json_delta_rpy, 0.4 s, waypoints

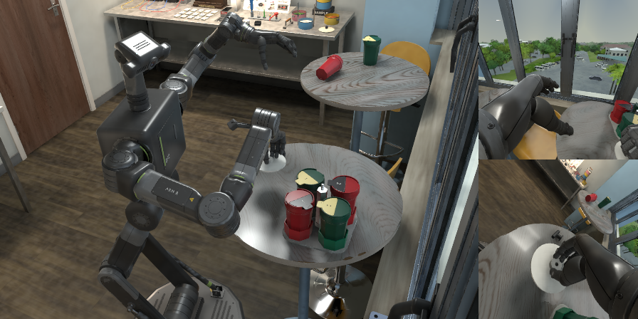R 382 44 1168, 1 -1 -100, -2 100 -1, 21, tips 16 29 124, 22 65 125, 3 65 126, -13 60 122, -27 61 109. L 385 309 1391, 49 -54 -68, -87 -32 -36, 92, tips 15 7 124, 21 -101 125, 4 -100 125, -13 -101 122, -28 -100 105. Base. Camera 591 -1115 2014, -21 78 -59, 98 21 -6

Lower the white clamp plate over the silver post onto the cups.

{"right": {"position": {"x": 102.3, "y": -86.2, "z": 81.0}, "rotation": {"roll": 0.1, "pitch": -0.1, "yaw": -2.3}, "grip": 0.07, "thumb": {"thumb_x": 1.9, "thumb_y": 22.7, "thumb_z": -8.1}, "index": {"index_x": -1.2, "index_y": -13.7, "index_z": -4.2}, "middle": {"middle_x": 0.7, "middle_y": -9.8, "middle_z": -3.4}, "ring": {"ring_x": 0.0, "ring_y": -0.1, "ring_z": 0.0}, "little": {"little_x": -0.1, "little_y": 0.5, "little_z": 0.0}}, "left": {"position": {"x": 0.0, "y": 0.4, "z": -0.2}, "thumb": {"thumb_x": 0.1, "thumb_y": -0.3, "thumb_z": 0.0}, "index": {"index_x": -0.1, "index_y": 0.0, "index_z": 0.0}, "middle": {"middle_x": 0.0, "middle_y": -0.2, "middle_z": 0.0}, "ring": {"ring_x": 0.0, "ring_y": -0.2, "ring_z": 0.0}, "little": {"little_x": 0.1, "little_y": -0.3, "little_z": 0.5}}}
